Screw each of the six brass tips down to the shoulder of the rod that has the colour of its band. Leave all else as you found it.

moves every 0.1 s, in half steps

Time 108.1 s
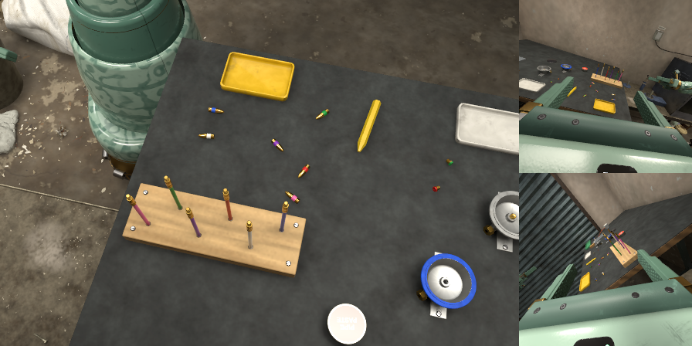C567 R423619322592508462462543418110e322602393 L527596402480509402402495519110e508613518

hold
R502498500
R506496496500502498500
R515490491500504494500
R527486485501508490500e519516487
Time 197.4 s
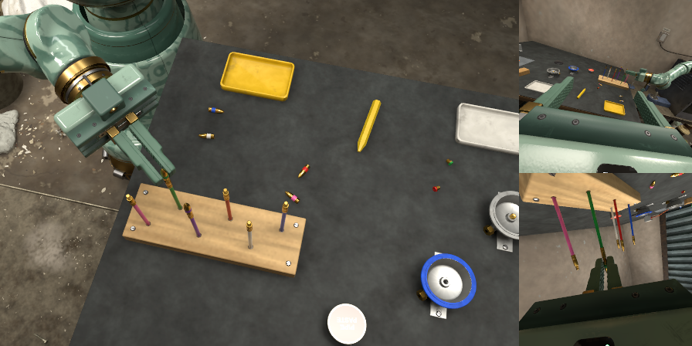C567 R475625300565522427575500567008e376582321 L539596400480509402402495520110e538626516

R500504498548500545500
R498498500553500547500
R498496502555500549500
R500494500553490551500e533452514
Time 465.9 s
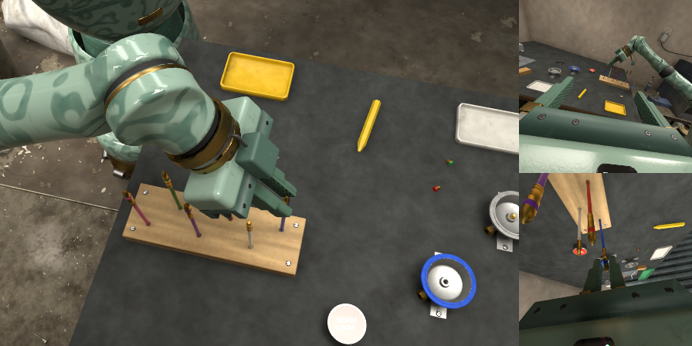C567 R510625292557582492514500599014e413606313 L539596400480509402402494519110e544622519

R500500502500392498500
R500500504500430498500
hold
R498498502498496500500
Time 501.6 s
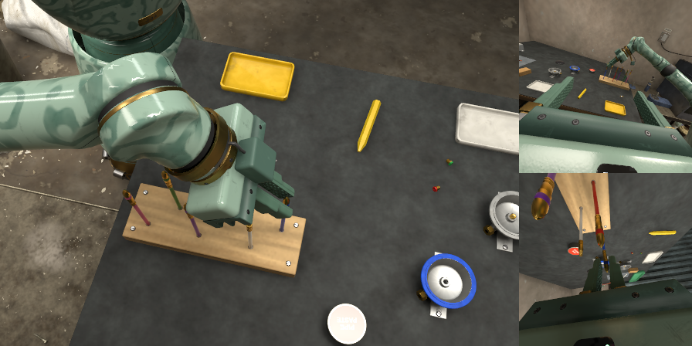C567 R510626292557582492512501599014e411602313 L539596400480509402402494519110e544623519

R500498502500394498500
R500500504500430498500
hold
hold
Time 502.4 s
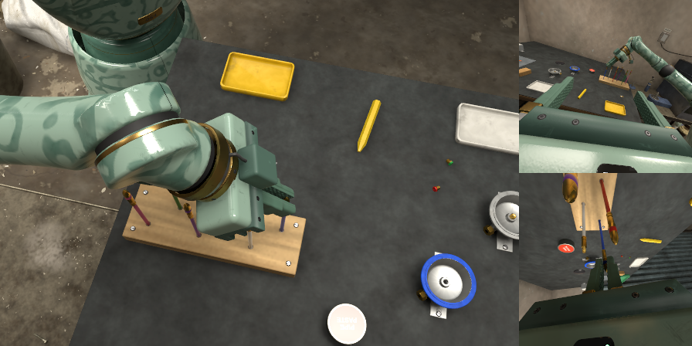C567 R510626293558582504493500600008e414603313 L539596400480509402402494519110e544622519

R498498500500616498497
R498500500502618498500
R498500502504616498500
R498500500502616498500
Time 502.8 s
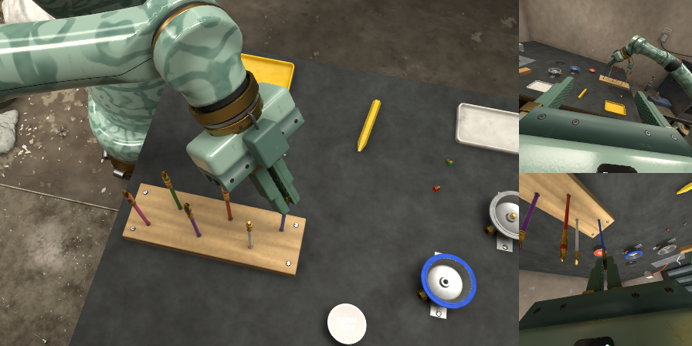C567 R510626292537581455577500564007e415591317 L539596400480509402402494519110e544622519

R498500502502622498500e608436574
R498500500502616498500
R498502500500604498500
R498500500500592498500
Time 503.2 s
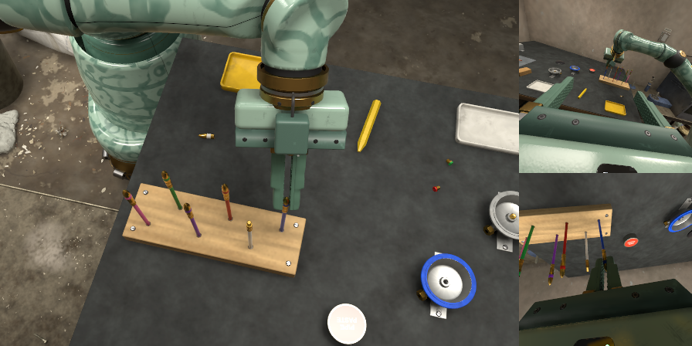C567 R510626292493581442599501489007e439582333 L539596400480509402402494519110e544622519

R500500502500556498500
R500500502
R500500502498502498500
hold
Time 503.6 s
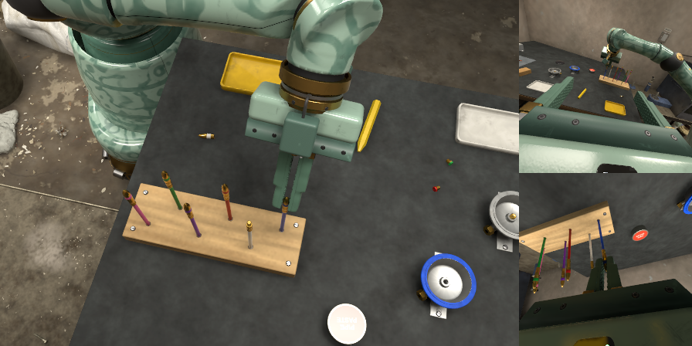C567 R510626292483581443596500472007e448585340 L539596400480509402402494519110e544622519

hold
R500500500502462500507
R500500500500422500500
R498498500500404500500
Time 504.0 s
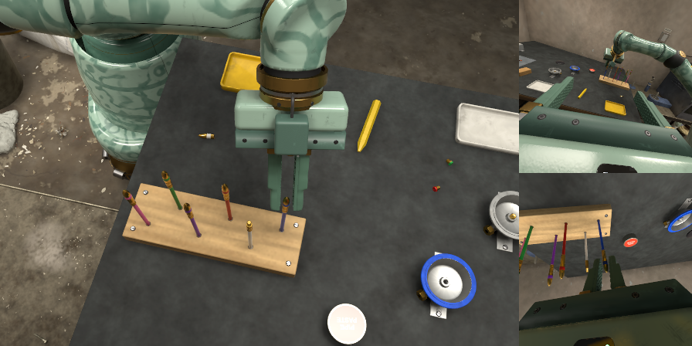C567 R510626292498581441600500497014e438582333 L539596400480509402402494519110e543622520

R500498504500400500500
R502498502500398500500e398536432
R500498500500400500500
R500498500500400500500
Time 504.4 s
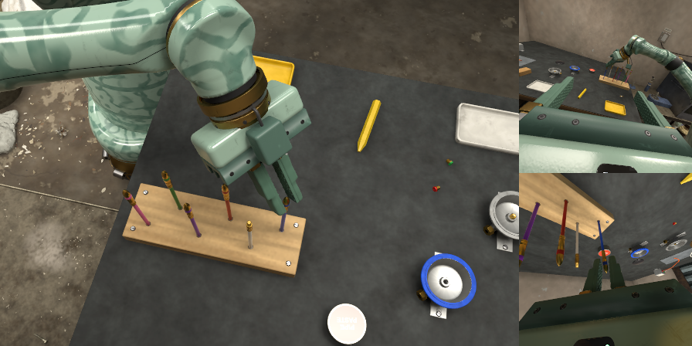C567 R510626292541581458572500570014e418588319 L539596400480509402402494519110e544622519

R500496500498398500500
R500496500498398500500
R498498500500406500500
R498500500500436498500
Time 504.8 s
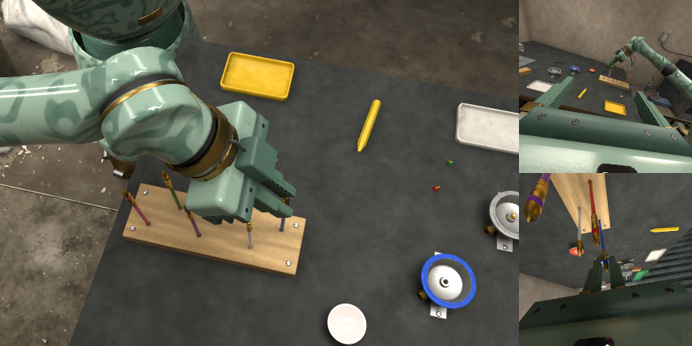C567 R510626292558581494511500599014e411601313 L539596400480509402402494519110e544622519

hold
hold
hold
R500498500500540500495
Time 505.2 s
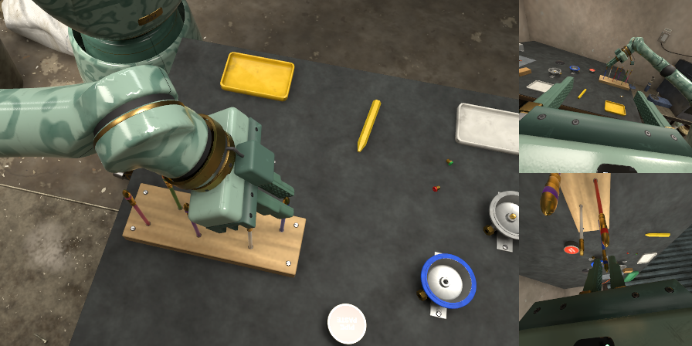C567 R510626292559581496508500600012e411603313 L539596400480509402402494519110e544622519

R500498502500580500500e493448512
R498498502500598500497
R498498502500600500500
R498498502502598498500
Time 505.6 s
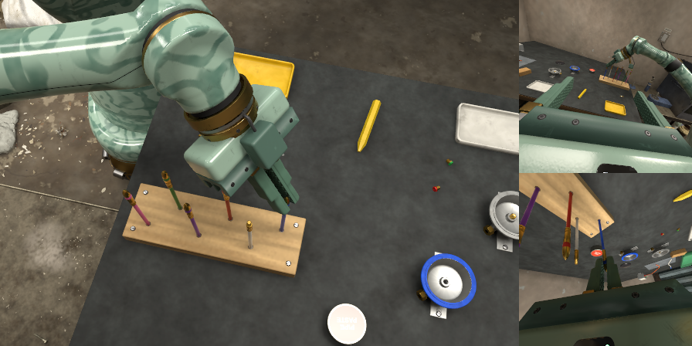C567 R510626292541581458571501571007e414591317 L539596400480509402402494519110e544622519

R498498502502600498500
R498500502502598498500
R498500502502598500500
R498500502500596500500
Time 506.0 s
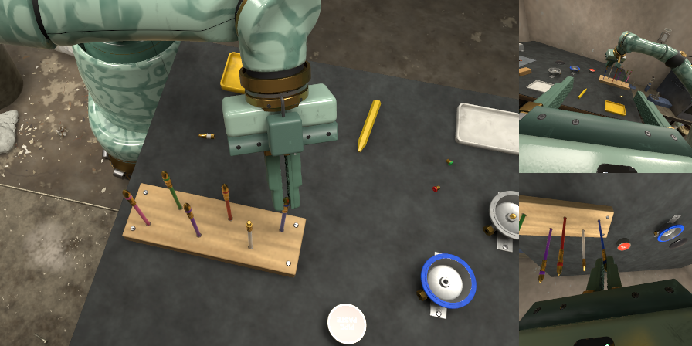C567 R510626292509581442599501516007e432582329 L539596400480509402402494519110e544622519

R498500500500592498500
R498500502500558498500
R498500502500524498500
hold
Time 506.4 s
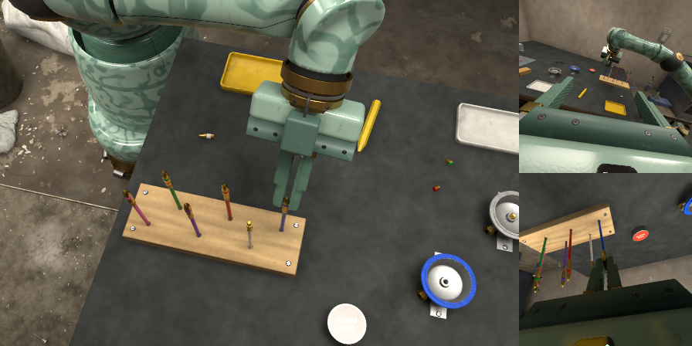C567 R510626292483581444596500471007e448585340 L539596400480509402402494519110e544622519

hold
R496480504502494502511
R491462510504486506500
R485458519513458523500
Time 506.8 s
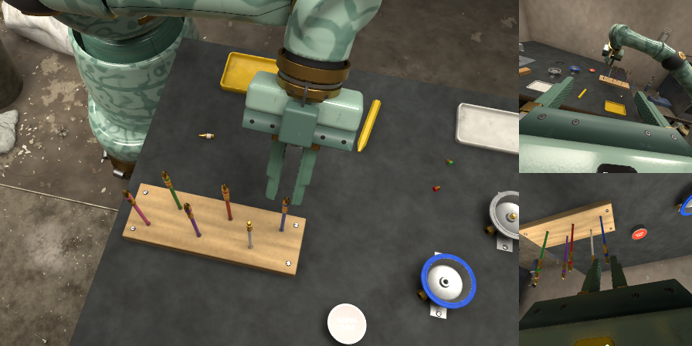C567 R509621294485581444598504479018e447584340 L539596400480509402402494519110e544622519

R481470525522430539500
R478484527526416545500e461484476
R476492529526410545500e462488472
R476500533524408545500
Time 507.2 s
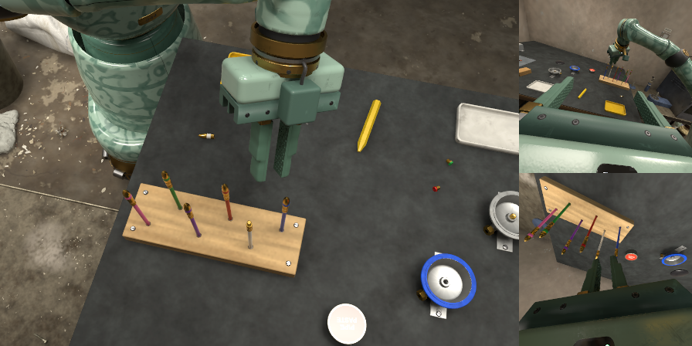C567 R504618299490587451585533541018e439580335 L539596400480509402402494519110e544622519

R476504533524408543500
R476510531522408539500
R476512531520406537500
R474514533518404537500
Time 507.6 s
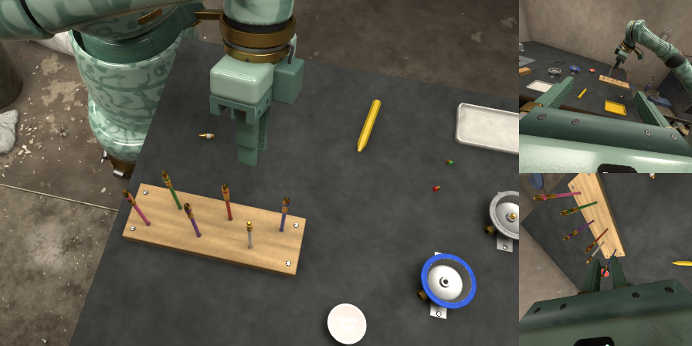C567 R499620306496591459529540587018e431582328 L539596400480509402402494519110e544622519

R474516533516404535500
R476518531514402533500
R476520531514402531500e478546469
R476520531512402529500
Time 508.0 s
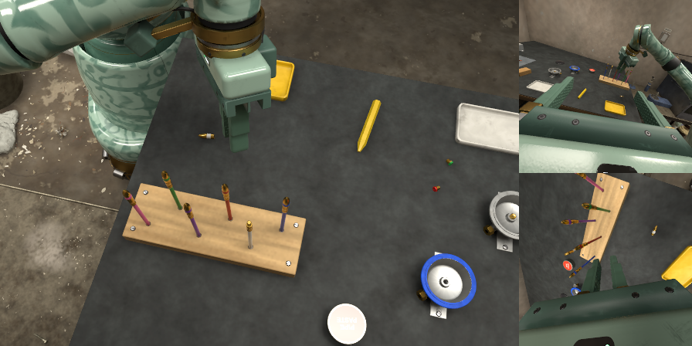C567 R495624312501595468456529585018e425589322 L539596400480509402402494519110e544622519

R476522531511402525500
R476522531509400523500e475534479
R476524531507398520500e473530480
R478524531505398518500e475532483
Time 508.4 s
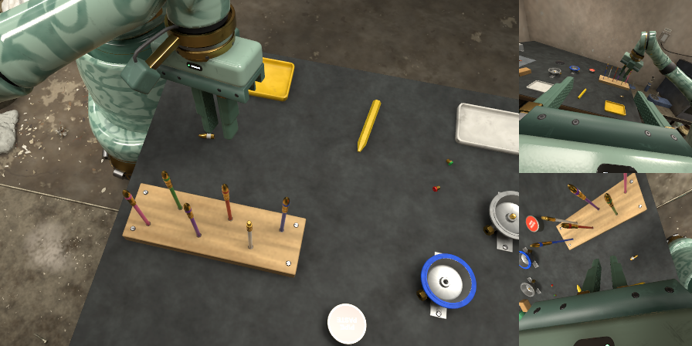C567 R490628318507597476407515534018e420597317 L539596400480509402402494519110e544622519

R478526531503398518500e477534485
R478526529501398514500e479534487
R480526527501398512500e479542487
R482528527499398510500e479544487
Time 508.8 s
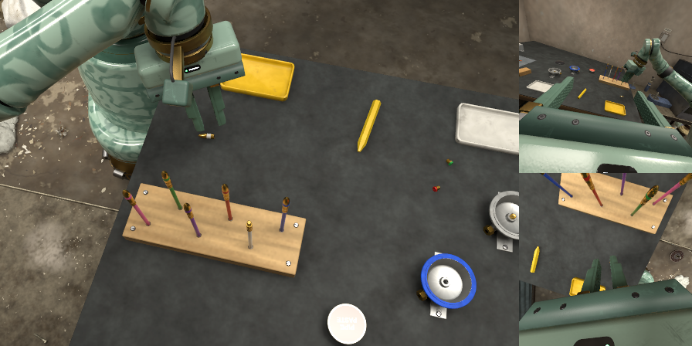C567 R486634324512598484408505462018e415605313 L539596400480509402402494519110e544622519

R482530527500396508500e483552489
R483530525498396506500e480552491
R485530521496400502500e486556495
R489530517494410500500e488552497
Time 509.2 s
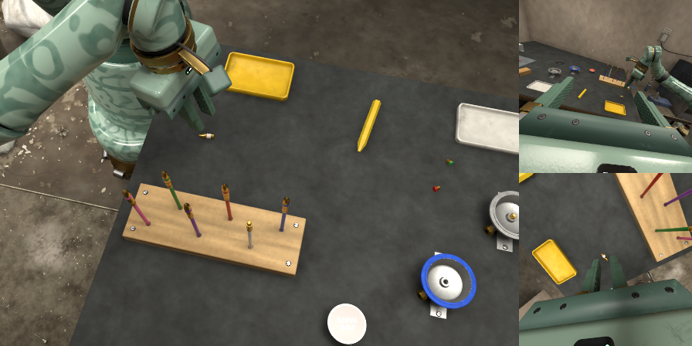C567 R483639328517598492449502414018e412616312 L539596400480509402402494519110e544622519

R493526514494424500500e490542497
R498518508496444498500
R500514506498460498500
R500508502498478500500
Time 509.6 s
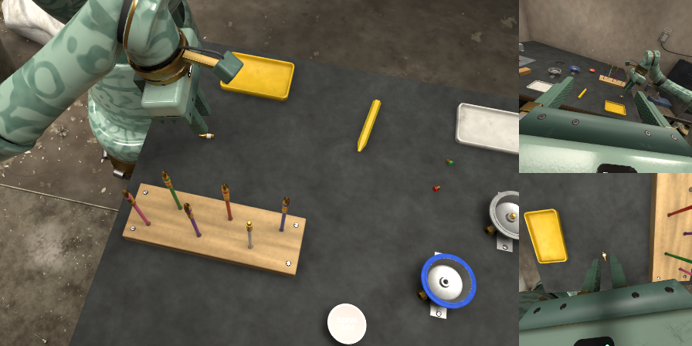C567 R482644330521598498493500400018e410624311 L539596400480509402402494519110e544622519

hold
hold
hold
R502508502
R504518504500502500500
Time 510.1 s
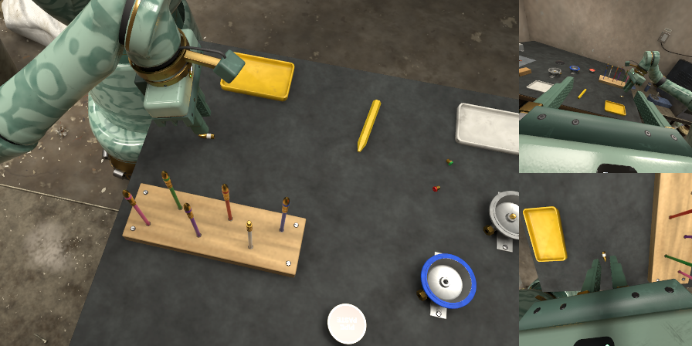C567 R482645330520598498494499400018e411625312 L539596400480509402402494519110e544622519

R506530504502504498500
R508536504
R508536502500502500500
R506532502500502500500
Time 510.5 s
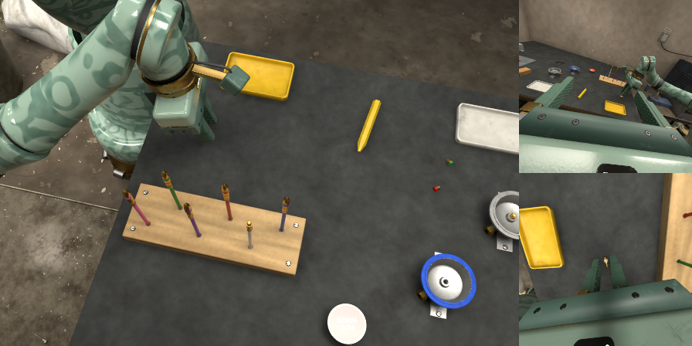C567 R484652331521598498492500400018e411632313 L539596400480509402402494519110e544622519

R504526502
R502522502
R500516502
R500512500
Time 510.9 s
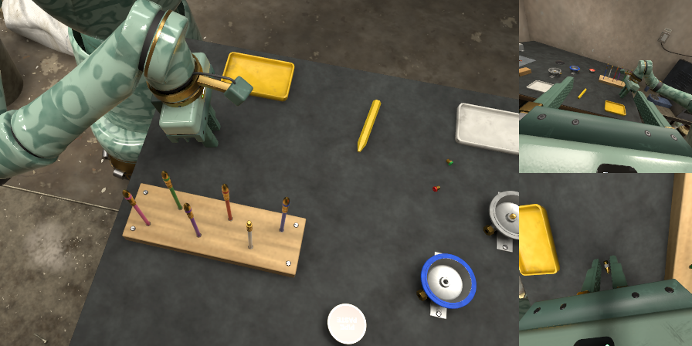C567 R485657331521598499492500400018e411636314 L539596400480509402402494519110e544622519

hold
hold
hold
R500506500500500500495
hold
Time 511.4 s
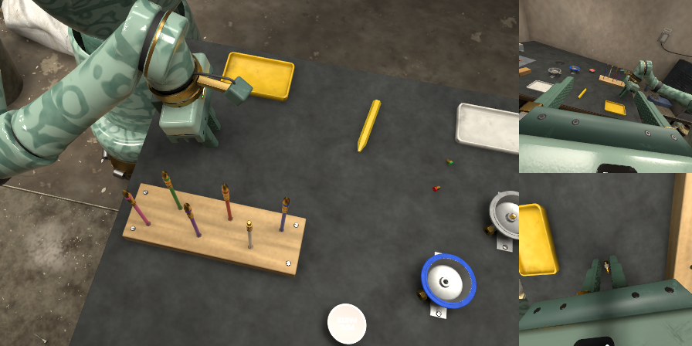C567 R485657331521598498492500400017e411636314 L539596400480509402402494519110e544622519

hold
R500506500500500500496
hold
R500506500500500500497
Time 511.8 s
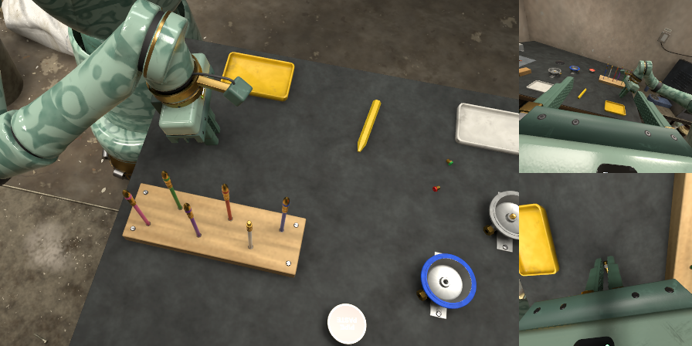C567 R485657331521598498492500400010e411636314 L539596400480509402402494519110e544622519

hold
hold
hold
R500506500500500502497
R500506500500500502505
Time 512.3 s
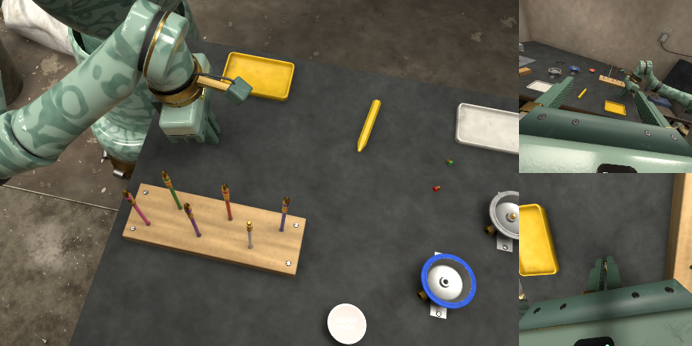C567 R485657331521598498492500400007e411636314 L539596400480509402402494519110e544622519

hold
hold
hold
hold
R500482500500502500500
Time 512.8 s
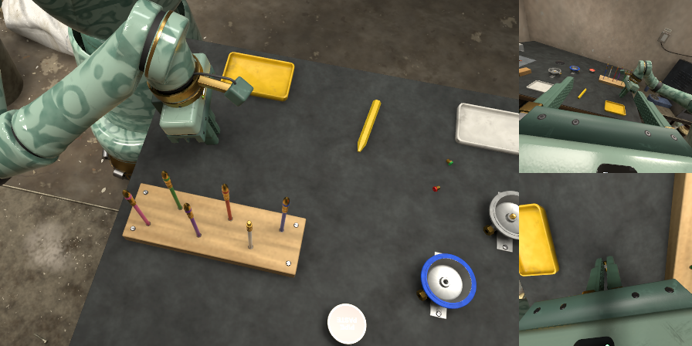C567 R485657331521598498492500400007e411636314 L539596400480509402402494519110e544622519

R500456496502504498500
R505424484509520490500
R509408474519540483500e490454491
R514404465531556478500
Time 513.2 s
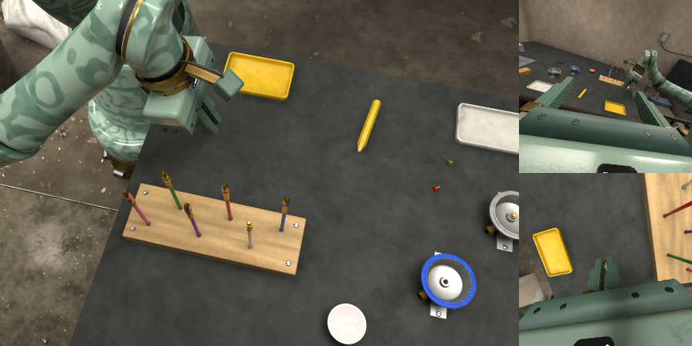C567 R486642327528596502473511404008e411627312 L539596400480509402402494519110e544622519

R517410455539566474500
R519416449548572473500
R519422445554574473500
R519430443561572477500
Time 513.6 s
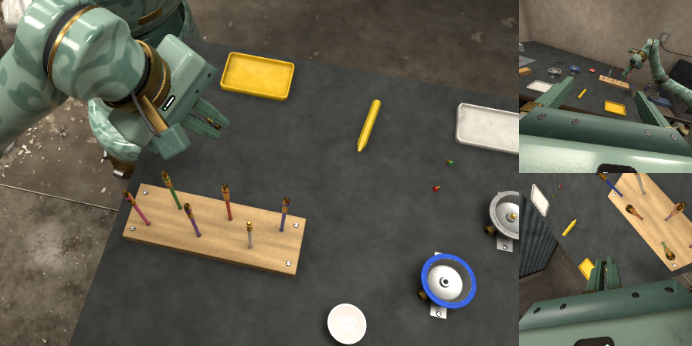C567 R490625316550586515435548440008e406622311 L539596400480509402402494519110e544622519

R519436443565570480500
R519446445569566482500
R517450445573564484500
R517462445577556488500
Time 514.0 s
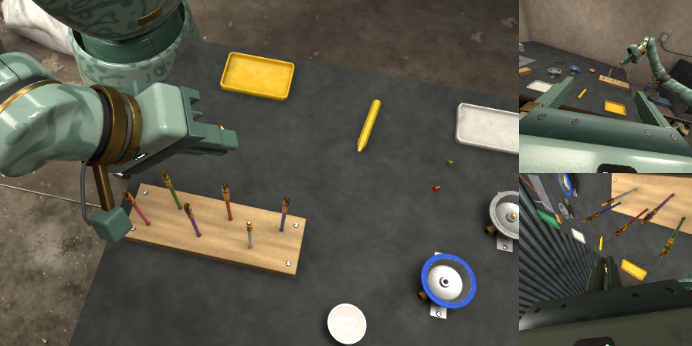C567 R494615306566570526428569497008e404621310 L539596400480509402402494519110e544622519

R517468445581552490500
R517480449583548493500
R515490449586544495500
R513506453590538497500
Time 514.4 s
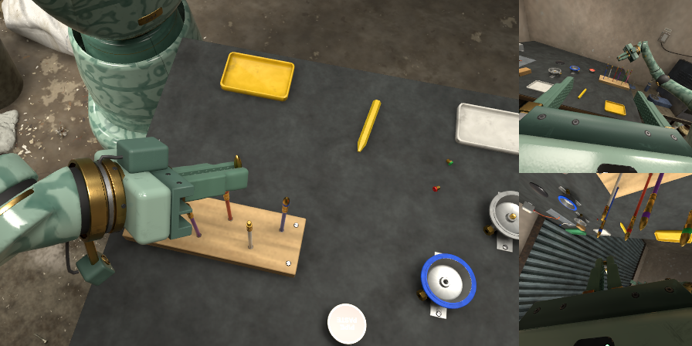C567 R498610294582545537443549567008e404623310 L539596400480509402402494519110e544622519

R512520457590532499500
R510538468578522498500
R505548480560514499500
R503546490540508500500
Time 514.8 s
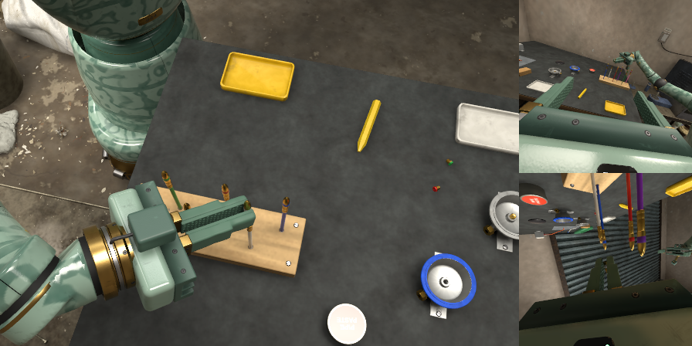C567 R499617288587525542455510589008e404631311 L539596400480509402402494519110e544622519

R500534496524504501500
R500518502512502501500
hold
hold
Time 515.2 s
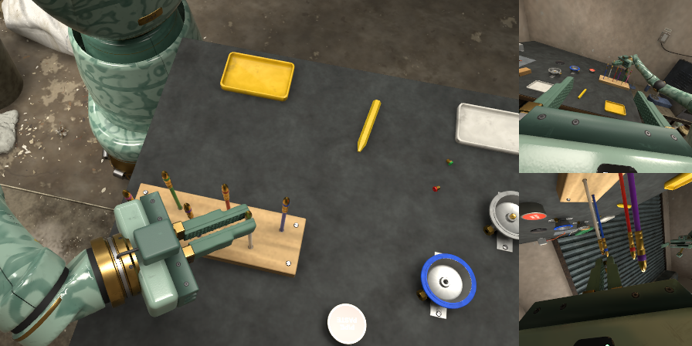C567 R500622287588521542457499590008e403635312 L539596400480509402402494519110e544622519

hold
R500504500498500498500
R498508500
R498508500
R498506500498500500500
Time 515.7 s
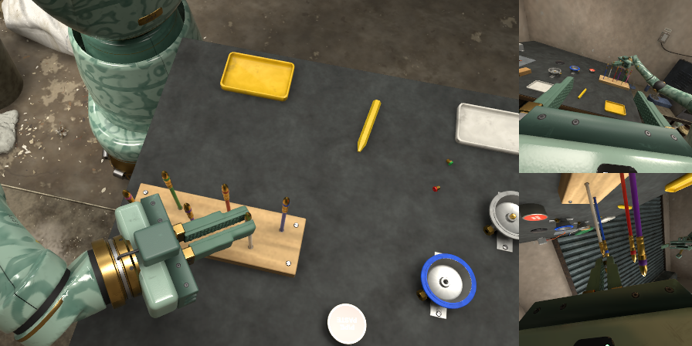C567 R499623287588521542457500590008e403636312 L539596400480509402402494519110e544622519

R500508502
R500506502
R500504502
R498504500
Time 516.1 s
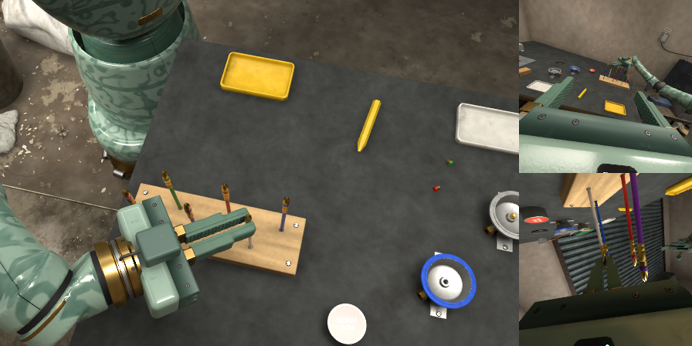C567 R500625287588521542457501590008e403637312 L539596400480509402402494519110e544622519

R498504500
R498504500
hold
R498502500
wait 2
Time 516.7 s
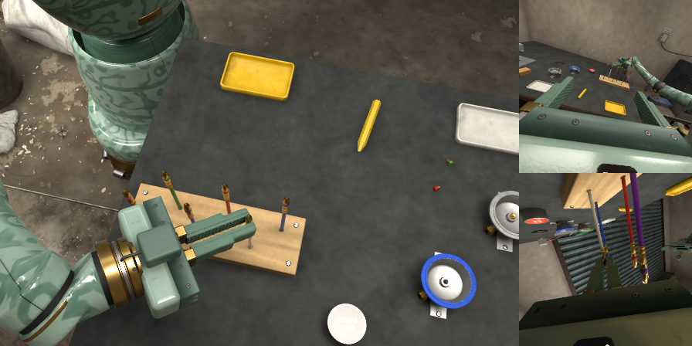C567 R500625287588521542457501590008e403637313 L539596400480509402402494519110e544622519

R500502502491500520511
R502502502482500541500
R506506506468498564500
R508510508459498580500
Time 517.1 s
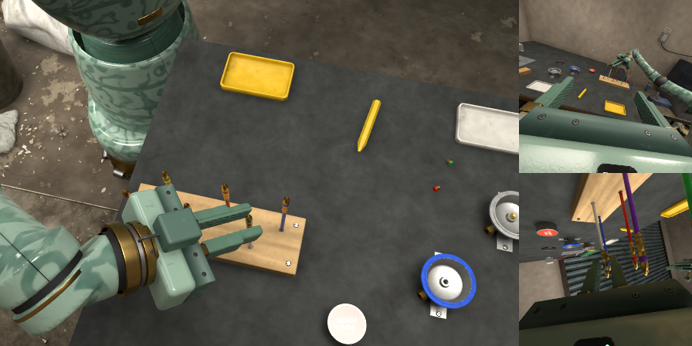C567 R500627288575554537455500589019e406626311 L539596400480509402402494519110e544622519

R508518506453494590500
R504526502453488588500
R500524502460482570500
R496520502469482550500
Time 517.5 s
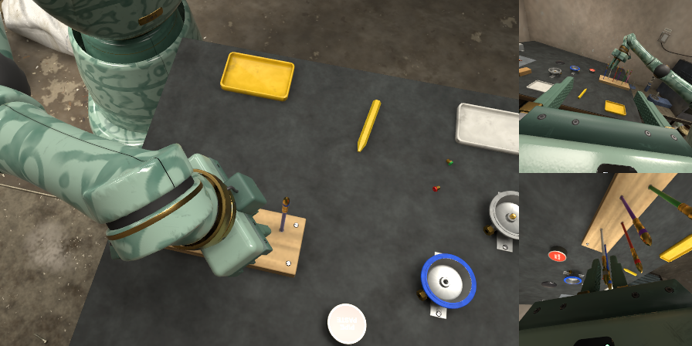C567 R501632288531593519446500584019e427605318 L539596400480509402402494519110e544622519

R496512500482488527500
R498504500
hold
hold
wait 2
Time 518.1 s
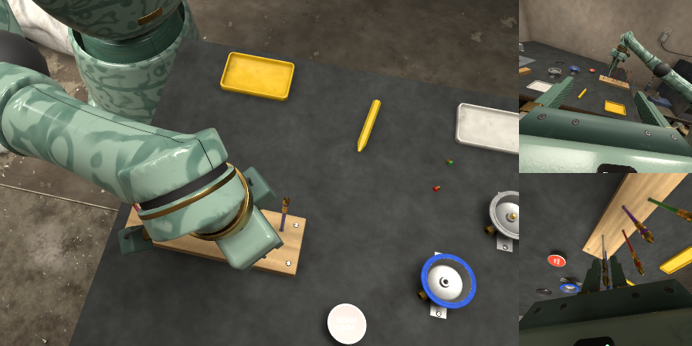C567 R501633288523596515443500582019e434602321 L539596400480509402402494519110e544622519

R500500504
hold
hold
hold
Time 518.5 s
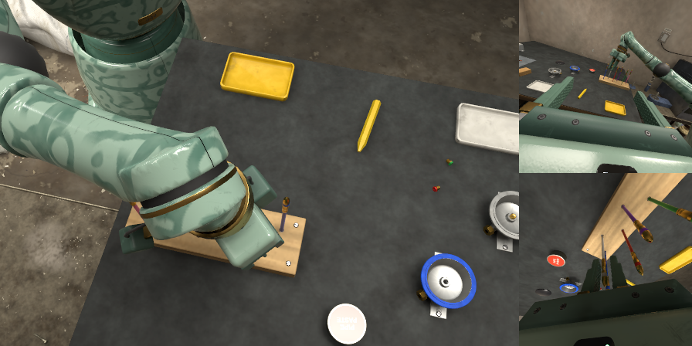C567 R501633289523596515443500582019e433603321 L539596400480509402402494519110e544622519

R502496496502550500493
R505496490502598500500
R501496490502620498496e445488475
R500498492500622498500
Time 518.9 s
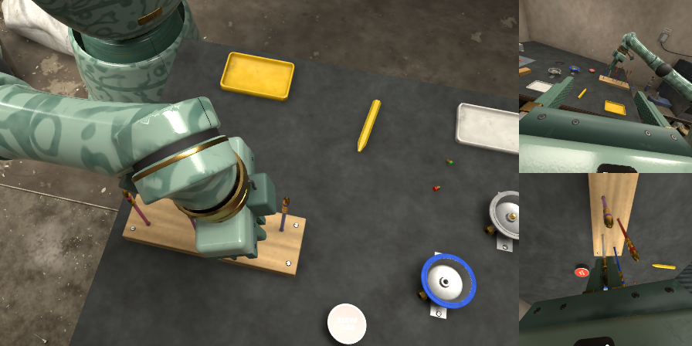C567 R502633287527596498507500600008e425602317 L539596400480509402402494519110e544622519

R496498492500624498497
R494498492502624498500
R492498494502624498500
R492498496502622498500
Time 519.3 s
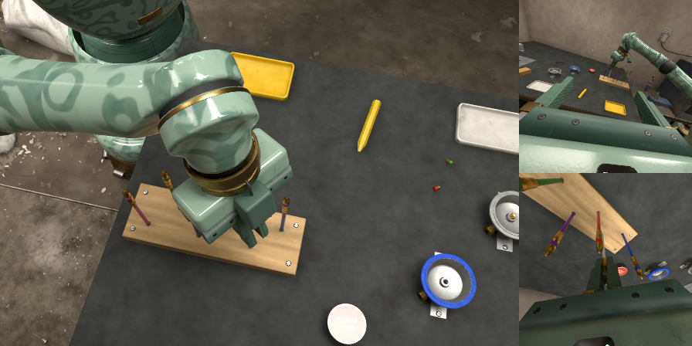C567 R501633285516596477582500557007e424596318 L539596400480509402402494519110e544622519

R490498497502624498500
R490500499502624498500
R490500501500626498500
R492500504500614498500
